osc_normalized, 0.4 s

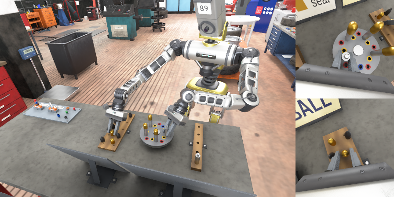R 694 -286 34, 60 6 -80, 11 -99 0, 31. L 582 -13 73, 53 -23 -82, -41 -91 0, 19. Base. Camera 1109 260 680, -67 -48 -56, -55 83 -5

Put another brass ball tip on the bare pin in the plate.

[0.004, 0.000, 0.010, 0.000, 0.000, 0.000, 1.00, 0.001, 0.001, 0.009, 0.005, 0.005, 0.000, 0.23, 0.000, 0.000, 0.000]
